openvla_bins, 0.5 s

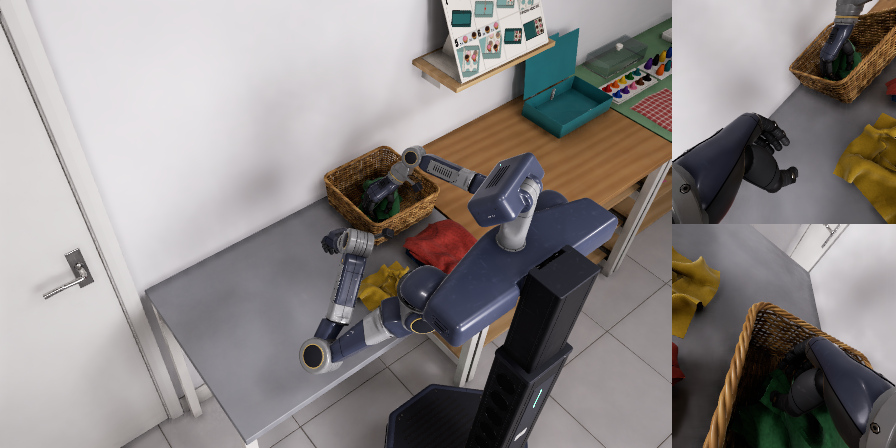R 146 -38 2129, 0 69 73, -95 23 -22, 35, tips 15 22 124, 21 72 125, 4 72 125, -12 72 121, -28 74 110. L 22 91 1820, -3 63 78, 37 73 -57, 34, tips 15 -22 124, 21 -72 125, 4 -72 125, -12 -71 122, -28 -74 109. Base. Camera 2389, 0 -69 -73

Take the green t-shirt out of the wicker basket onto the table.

128 135 136 128 128 128 92 128 128 128 128 128 128 128 128 128 128 128 128 128 128 128 128 128 128 128 128 128 91 128 128 128 128 128 128 128 128 128 128 128 128 128 128 128 128 128 128
